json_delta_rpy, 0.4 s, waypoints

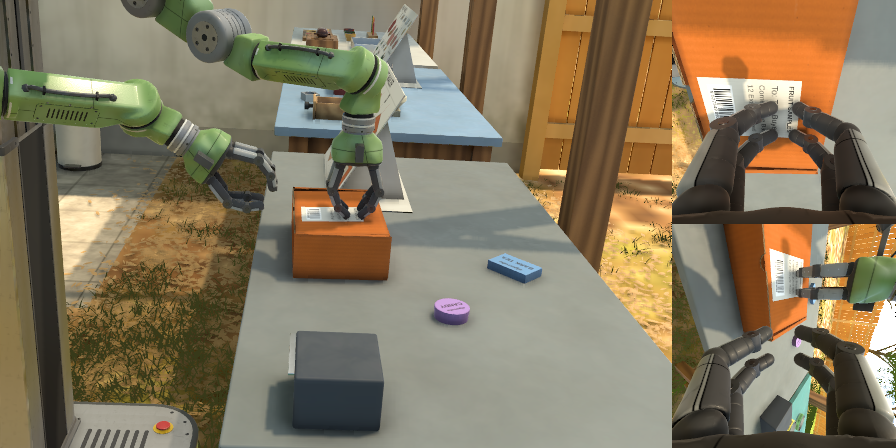R 378 -147 951, 84 3 -55, 55 2 84, 24, tips 19 -20 146, 18 20 147, -18 20 146, -18 -20 147. L 543 -74 900, 1 0 -100, 100 4 1, 15, tips 18 16 147, 18 -15 147, -18 -15 147, -18 14 146. Base. Camera 434 -1422 1384, 5 93 -36, 100 -4 6

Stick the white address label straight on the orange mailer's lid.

{"right": {"position": {"x": -3.3, "y": -12.2, "z": 2.0}, "rotation": {"roll": -0.1, "pitch": -0.1, "yaw": -0.1}, "thumb": {"thumb_x": 0.0, "thumb_y": -0.2, "thumb_z": 0.1}, "index": {"index_x": 0.0, "index_y": -0.2, "index_z": 0.3}, "middle": {"middle_x": 0.0, "middle_y": 0.1, "middle_z": 0.0}, "ring": {"ring_x": 0.0, "ring_y": -0.1, "ring_z": 0.0}}, "left": {"position": {"x": -13.6, "y": 0.2, "z": 5.9}, "rotation": {"roll": -0.1, "pitch": 0.5, "yaw": 0.0}, "grip": 0.09, "thumb": {"thumb_x": 0.0, "thumb_y": -3.0, "thumb_z": -1.0}, "index": {"index_x": 0.0, "index_y": 1.0, "index_z": -0.8}, "middle": {"middle_x": 0.0, "middle_y": -0.4, "middle_z": -0.3}, "ring": {"ring_x": 0.0, "ring_y": 0.5, "ring_z": 0.3}}, "base": {"forward": 0.0, "left": -0.1, "turn_left": 0.0}}
